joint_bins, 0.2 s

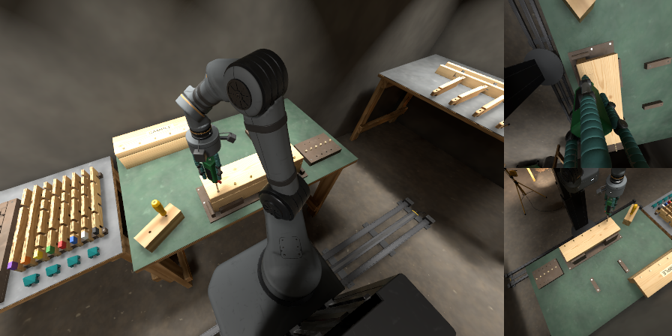R joints 27 -49 13 117 -16 59 -111, 473 46 269, -1 0 -100, 88 47 -1, 49. Torso joints 858. Base. Camera 4 132 866, 55 -30 -78, -48 -88 0

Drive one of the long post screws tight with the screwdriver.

128 128 129 128 128 127 128 79 128 128 128 128
